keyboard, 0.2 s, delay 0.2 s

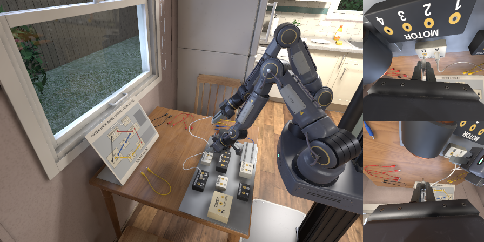R 196 653 981, -64 77 0, 1 1 -100, 11. L 164 765 861, -48 80 36, -60 0 -80, 10. Base. Camera 837, 1 56 83, 100 -2 0

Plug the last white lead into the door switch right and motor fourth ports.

R> x11 L> f2 s1 x10
